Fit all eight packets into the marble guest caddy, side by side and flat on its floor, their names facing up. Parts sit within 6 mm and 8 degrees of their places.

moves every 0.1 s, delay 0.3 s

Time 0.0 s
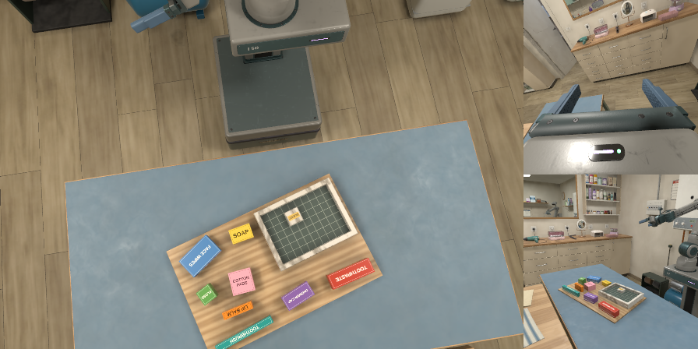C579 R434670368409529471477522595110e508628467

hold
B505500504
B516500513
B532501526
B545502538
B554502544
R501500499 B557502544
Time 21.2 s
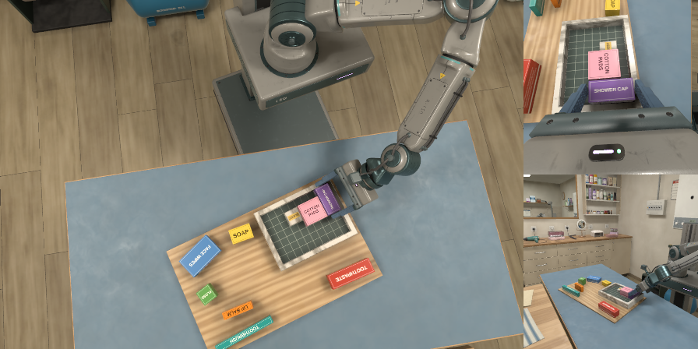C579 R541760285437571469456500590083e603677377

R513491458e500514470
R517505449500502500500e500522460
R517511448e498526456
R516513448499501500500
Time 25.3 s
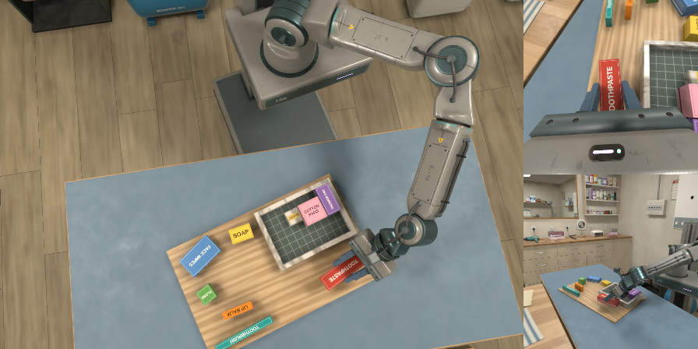C579 R546756240447571453433500575038e592677348

R474493512500473500500
R475493512500473500500
R476491511500472500500
R477491511500472499500e422468493
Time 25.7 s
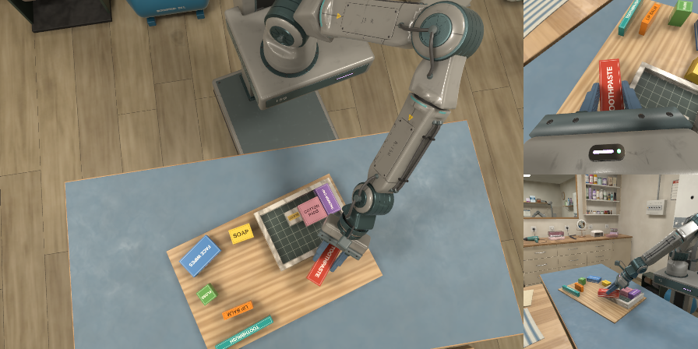C579 R534753245470571436409500542038e569651345

R476492512500473499500e430478497
R476495514500473499500e435485498
R475496514500473499500
R476505513501475499500
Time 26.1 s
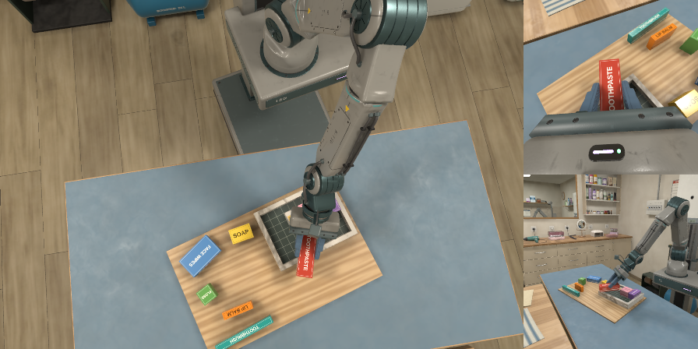C579 R523750250498570429400499503038e537637342

R479514511501479500500
R486519508501486500500
R492519504500494500500
R497512501500498500500
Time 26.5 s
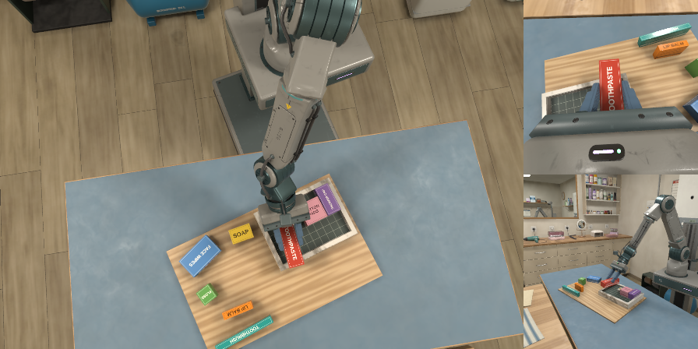C579 R513750256525570433406500465038e517636338

hold
R499500500
hold
hold
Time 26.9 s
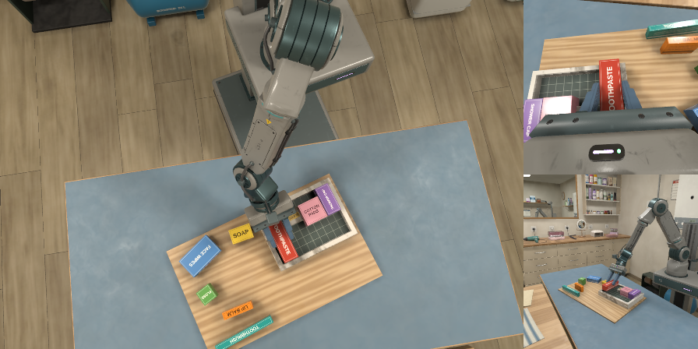C579 R511756258531571436410500456038e515639334

R499502499
R499504499
R499506499499500501500
R500505500
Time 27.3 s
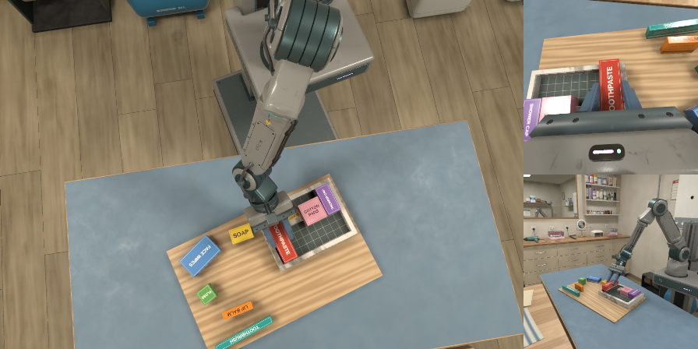C579 R510757258531571436410500456038e515639333

R500505501
R500506500
R499506499
R499505499
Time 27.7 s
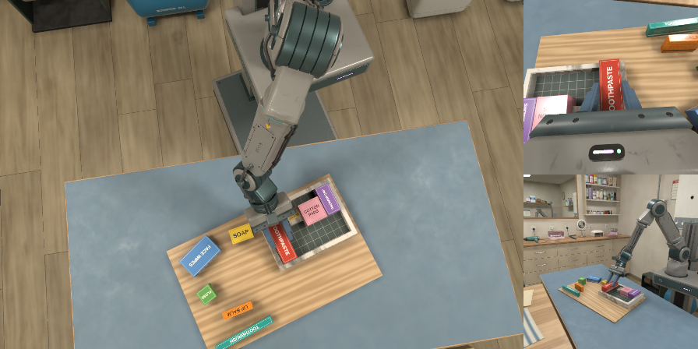C579 R510759258530570436410499456038e516641331

R499505500
R499505500
hold
R499501500
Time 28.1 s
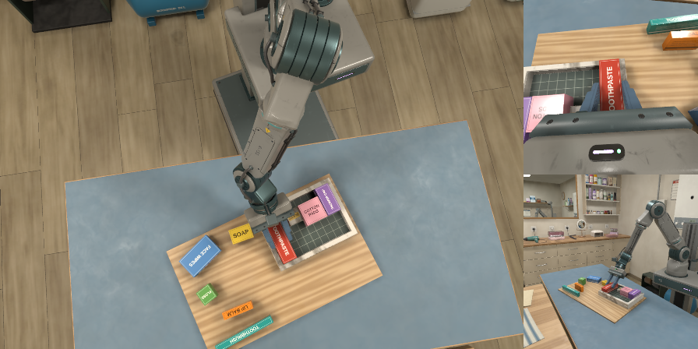C579 R510762257530570436410499456038e516643329

R500500500
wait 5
R499500500500500500540
R499500500500501500540
R500500500500501500540
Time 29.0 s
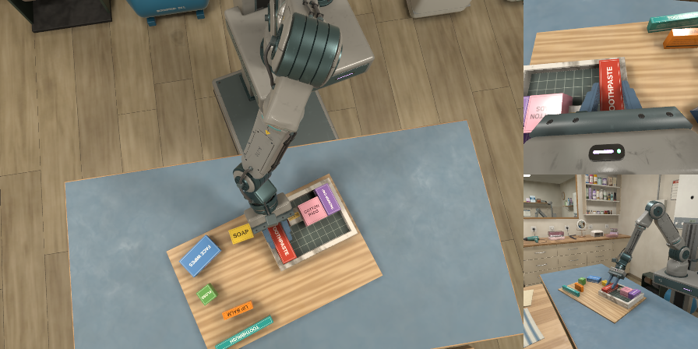C579 R510762257531570436410499456038e516643329

R501500500500500500532
hold
hold
R500496500
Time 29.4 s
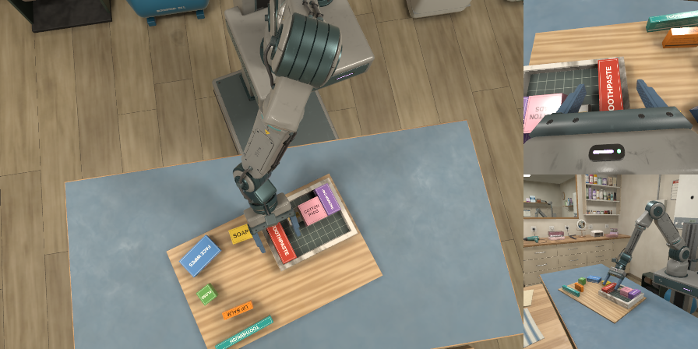C579 R510762257530570436410499457105e516643329

R500487500
R495476499500499500500
R485465497500497500500
R471465495500495500500
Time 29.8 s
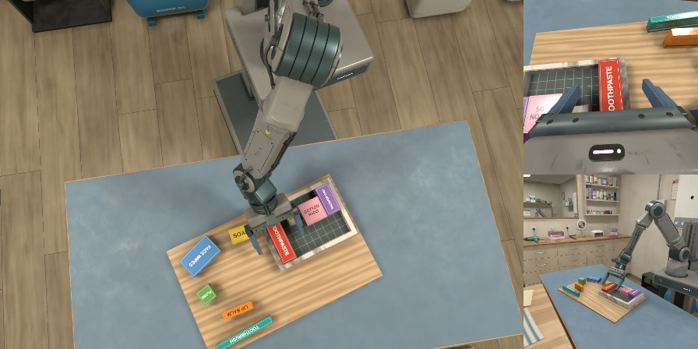C579 R510761257530570436410499457110e516642331

R456479493500492500500
R447497491501490500500
R443510490501490500500
R445516491500490500500
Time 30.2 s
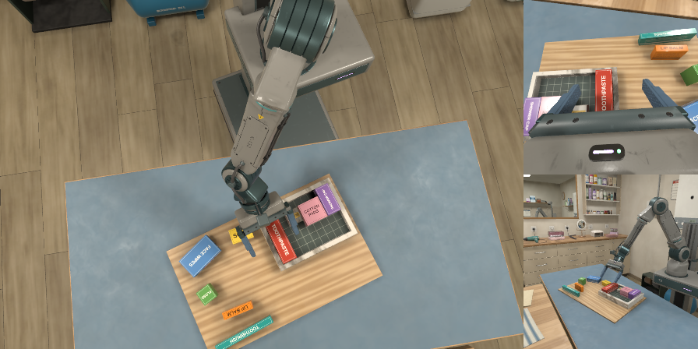C579 R501748256534570437412499452110e509637337

R445519492500490500500
R447520492500490500500
R453519493500492500500
R463517494499494500500
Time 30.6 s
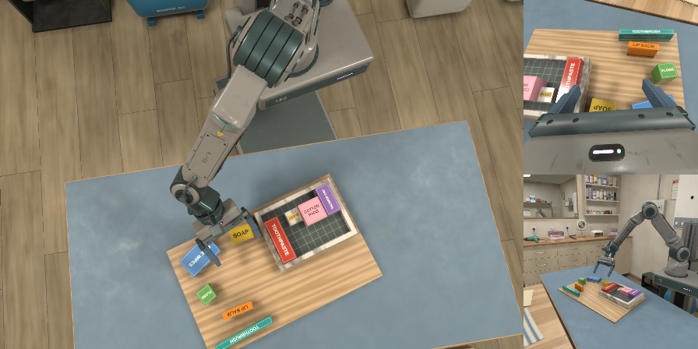C579 R477752252543571444421499439110e495650325

R476513496499496500500
R486509497500497500500
hold
R499501500
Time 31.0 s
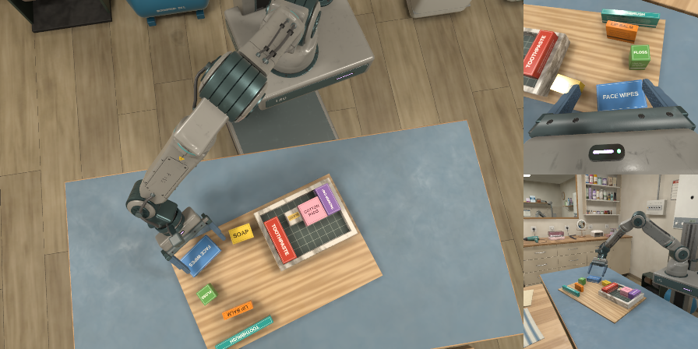C579 R459760249549571450429499430110e483663319

hold
hold
R500501500
R501503499
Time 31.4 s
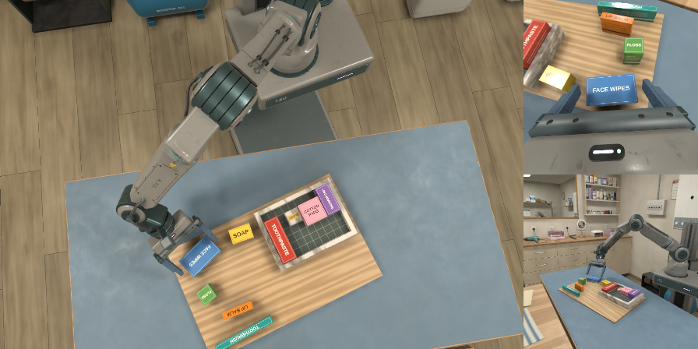C579 R456762249550571451430500429110e482664318

R502505499499501501500
R502505498
R502505499
R501505499
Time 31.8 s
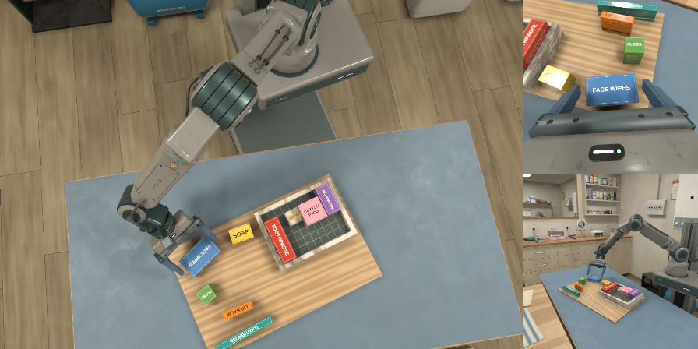C579 R457763248549571450430499429110e482665318

R501506499
R501505498
R501505498
R501503499
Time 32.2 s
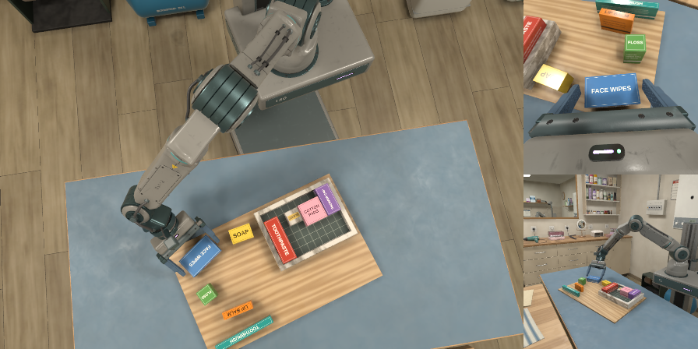C579 R457765248549571450429498429110e482666317

hold
hold
R500500500500500500485
hold
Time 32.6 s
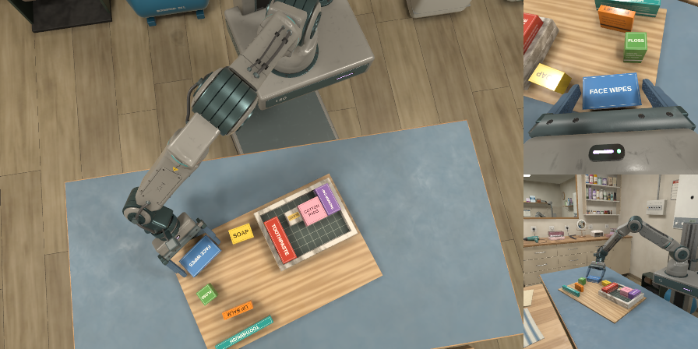C579 R458767247549571450429498429110e482667317

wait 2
R500498501
R501490501
R505479501
R520471503500502500500
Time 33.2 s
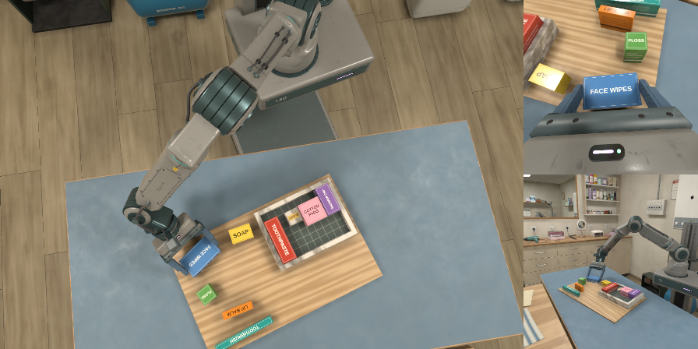C579 R458767247549571450429498429098e482667317

R536469507500504500500
R549476510500505500500
R555485511501506500500
R558493511501506500500
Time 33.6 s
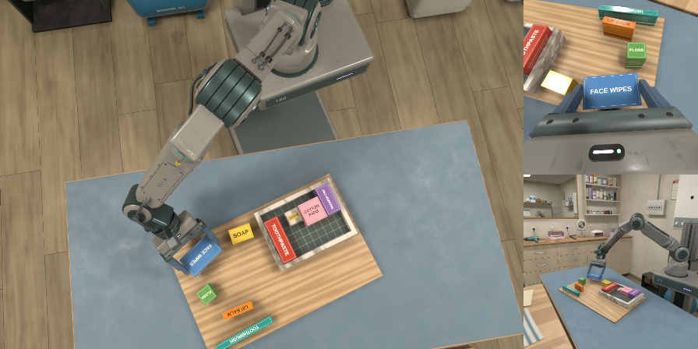C579 R463757248548571448428498431098e489656322

R558496512500506500500
R558498513500506500500
R558498513501506500500
R558498512501506499500
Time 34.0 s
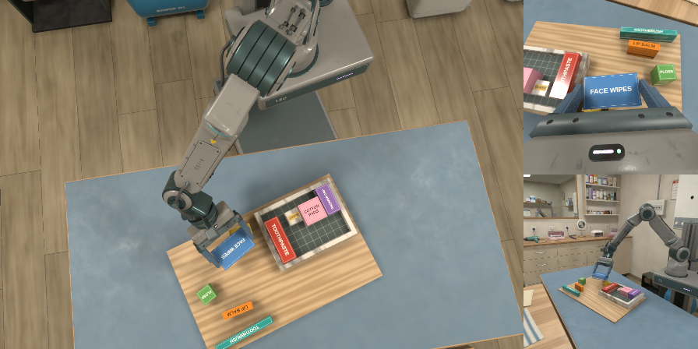C579 R487752253543571444422498438098e503643330

R558498512500506499500
R558498512500506500500
R557498512500506500500
R552500511500506500500
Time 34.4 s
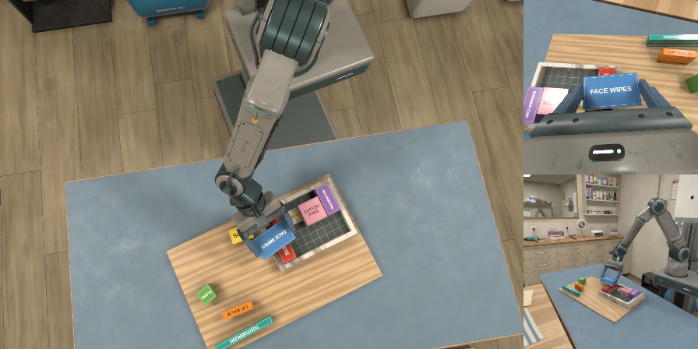C579 R512751258538571441416499445098e514636338

R544502510501505500500
R531503507500504500500
R519503504
R509503501500501499500
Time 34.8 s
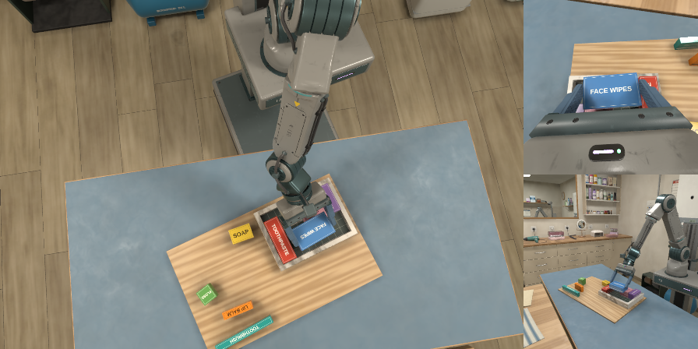C579 R536751264532571438412499453098e526633344

hold
R500499500500500500500
hold
hold
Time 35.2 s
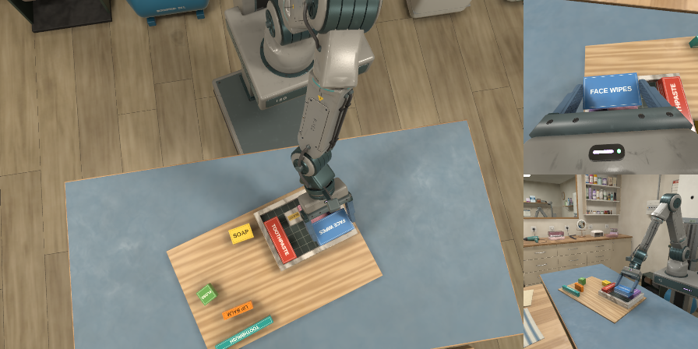C579 R543752265531571437410500456098e529633345

R499501500
R499502499
R500504498499501500500
R500505498
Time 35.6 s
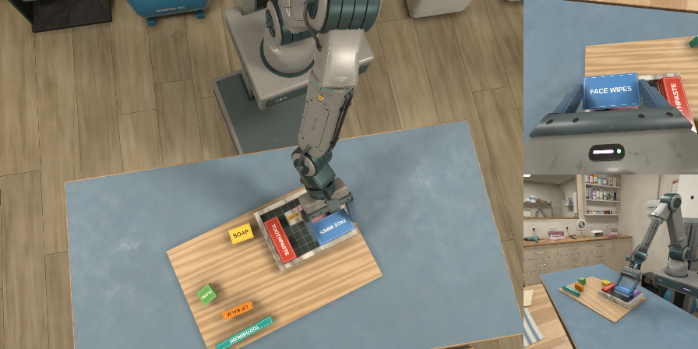C579 R543752265531571437410499456098e529633345

R500506500
R500506500
R500505500
R500505500
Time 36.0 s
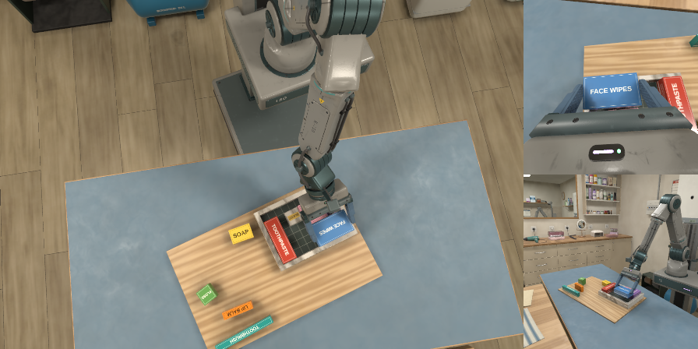C579 R543754265530571436410499457098e531634343

R500505501
R500506500
R500506500
R500505500
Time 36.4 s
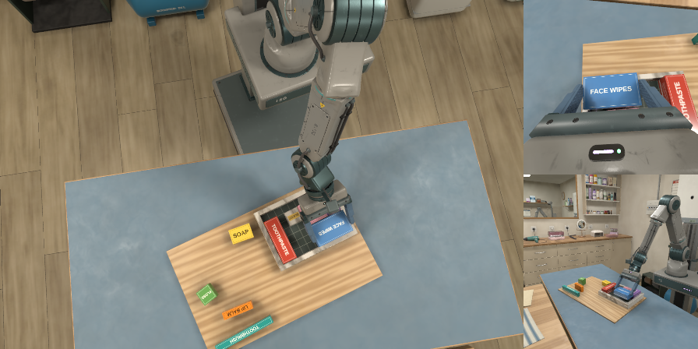C579 R543756265530571436410499457098e532636341

R500505500
R500506500
R500506500
R500505501
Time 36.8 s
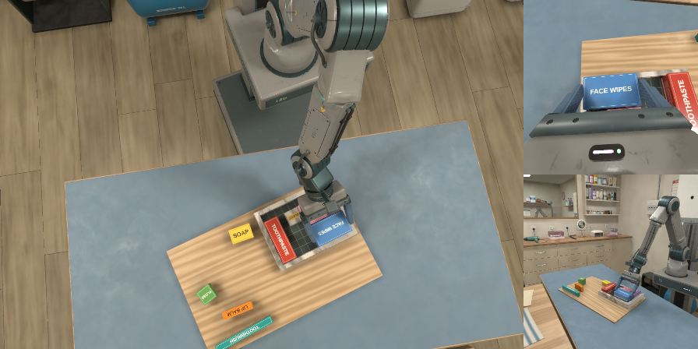C579 R543758265530571436410499457098e533638339

R500505501
R500505501
R500504500
R500503500
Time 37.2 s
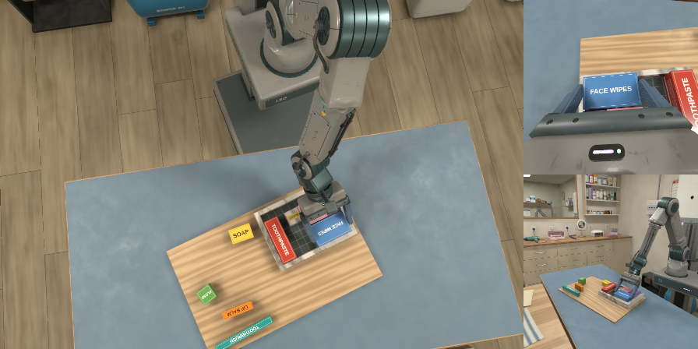C579 R543761265530571436410499456098e534639337

hold
hold
R500500500500500500506
hold
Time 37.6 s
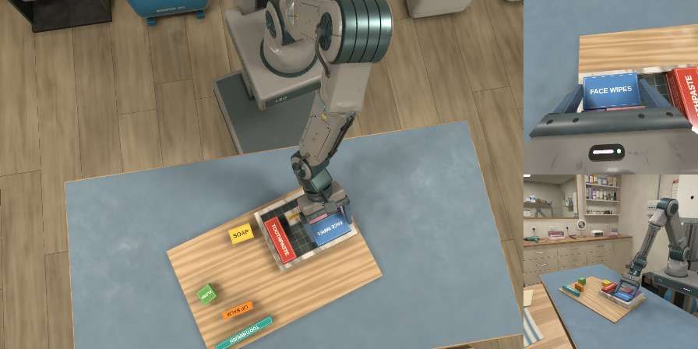C579 R543763265530571436410499457098e535640335

hold
hold
R500495500
R500486500
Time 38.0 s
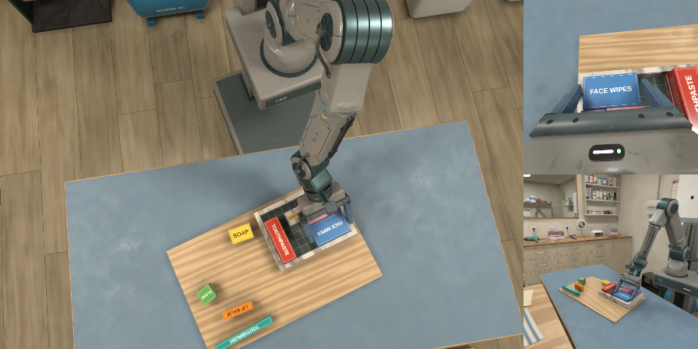C579 R543763265530571436410499457104e535640335

R493479494
R476480480
R461486468500501500500
R455494462500502499500
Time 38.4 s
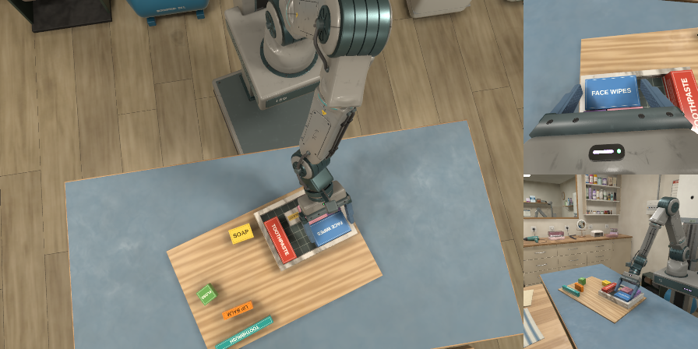C579 R542757264530570436410499457104e532637339

R453500461
R452502460500501500500
R452503460499502500500
R452503460499502500500
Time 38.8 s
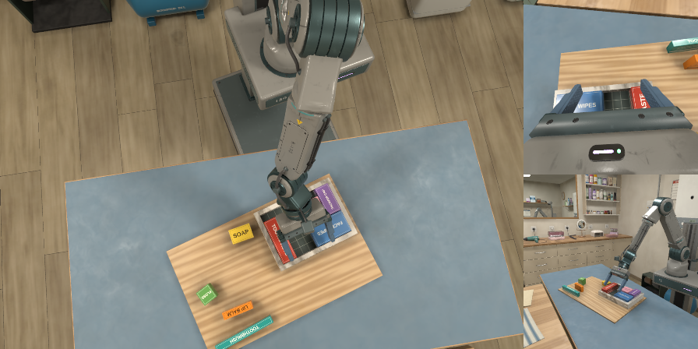C579 R524754249529570435409499458104e521639333

R452503460499502500500
R452503461
R455504463499502500500
R459504466
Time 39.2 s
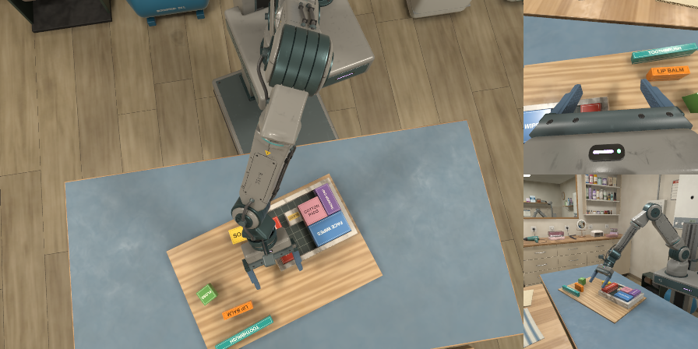C579 R503755231528570434408499460104e510648323

R467504472
R478505482500501500500
R489505490
hold
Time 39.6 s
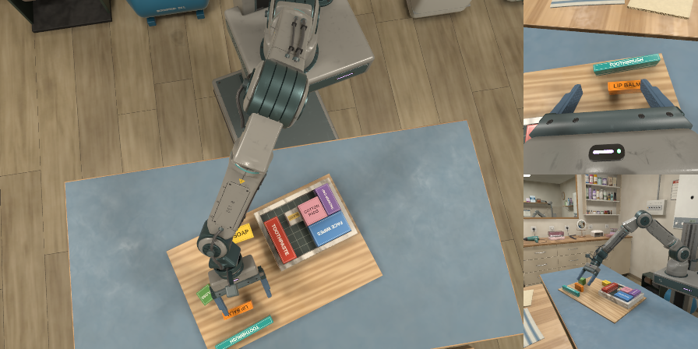C579 R485757217527570434408499462104e503660315

hold
R500500500
R500500500
R500501500
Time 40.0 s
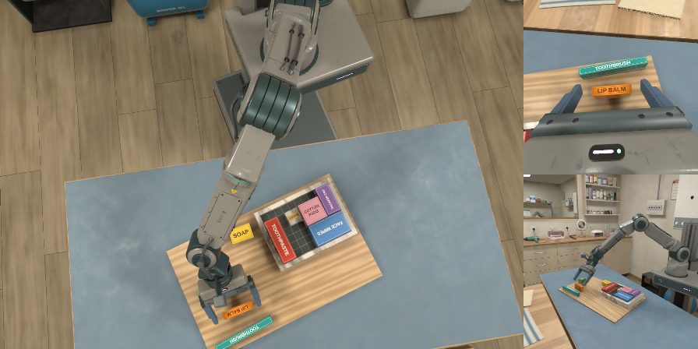C579 R483758214526570433407499462104e502663313

R500503500
R500505499
R500506498499500500500
R501505499
R501505499
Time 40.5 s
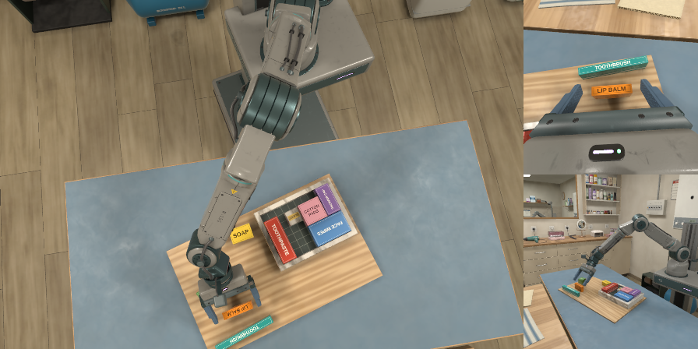C579 R482760214526570433407499463104e501664312

R501505499
R500506498
R500505499
R501505499
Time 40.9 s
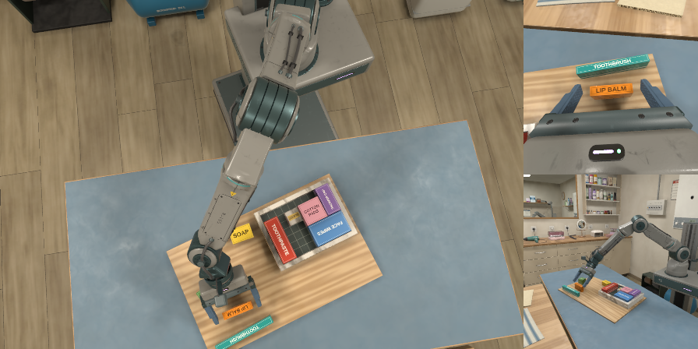C579 R483762213526569433407499463104e501665312

R501504499
hold
hold
hold
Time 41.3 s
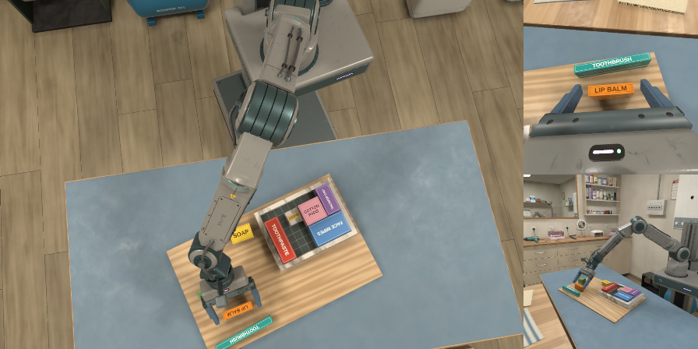C579 R483764213526569433407499462104e500667311

R500500501500500500472
hold
R500499500
hold
R500497500500501500500
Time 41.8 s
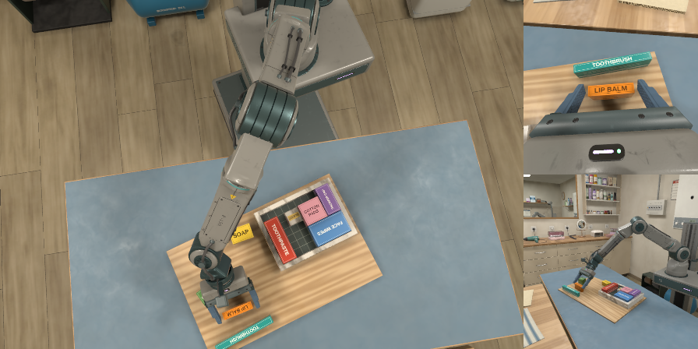C579 R483765213526569433407499462078e500667311

R502488503500503500497
R505480507500507500500
R512477517500515500500
R517480526500523500500
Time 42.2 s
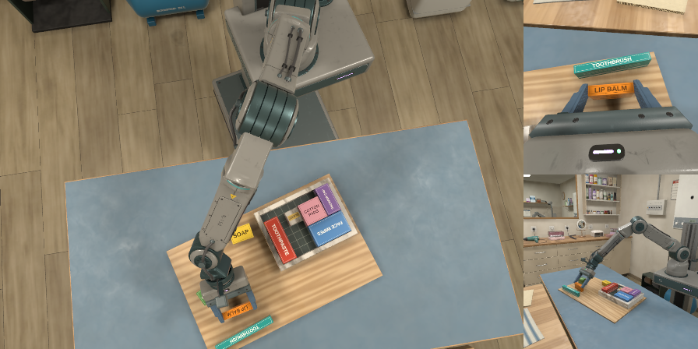C579 R483762213525569432407499464078e501665312

R520485532501527501500e543466524
R519491534502528501500e558476521
R519494534501528500500
R518494535500529500500
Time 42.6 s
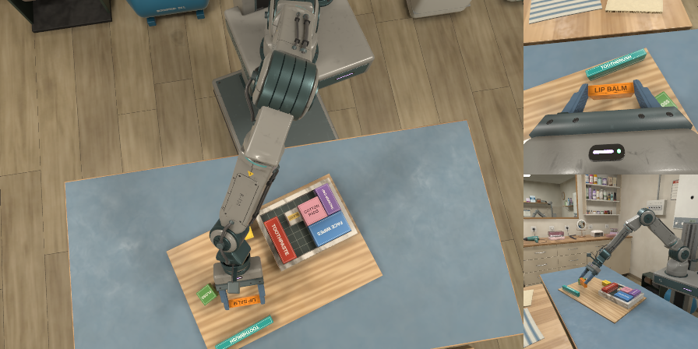C579 R489754223504569428400499494078e513650321

R518492534500529501500
R519492534501529501500
R519491534501529501500
R519491535500529501500
